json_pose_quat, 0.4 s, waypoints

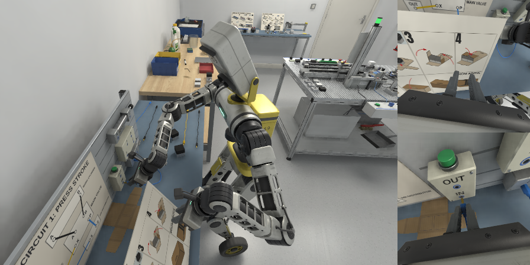R 547 101 84, 64 -17 -75, -25 -97 0, 12. L 360 375 216, 54 -29 -79, -48 -88 0, 24. Base. Camera 374 718 834, -17 -76 -62, -98 20 2
{"right": {"position": [0.547, 0.101, 0.084], "rotation": [0.046, 0.928, -0.115, 0.352], "gripper": 0.012}, "left": {"position": [0.360, 0.375, 0.216], "rotation": [0.080, 0.917, -0.233, 0.313], "gripper": 0.024}, "base": [0.000, 0.000, 0.000]}

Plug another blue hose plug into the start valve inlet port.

{"right": {"position": [0.569, 0.095, 0.085], "rotation": [0.045, 0.927, -0.114, 0.355], "gripper": 0.000}}
